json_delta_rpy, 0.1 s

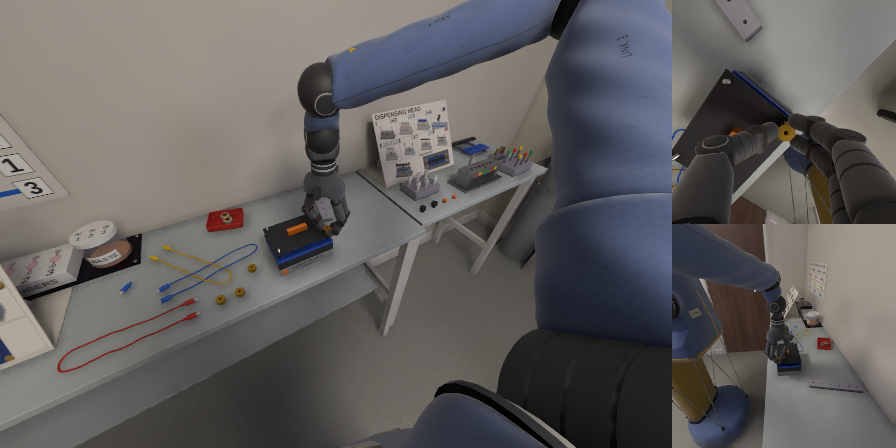R 626 -219 120, -1 -1 -100, -73 -69 1, 13, tips 0 -18 176, 15 15 178, -15 19 178. Base. Camera 133 -39 591, 69 -29 -66, -39 -92 0

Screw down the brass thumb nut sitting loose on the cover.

{"arm": {"position": {"x": 0.5, "y": -0.8, "z": -0.4}, "rotation": {"roll": 0.0, "pitch": 0.1, "yaw": -10.0}, "grip": 0.00}}
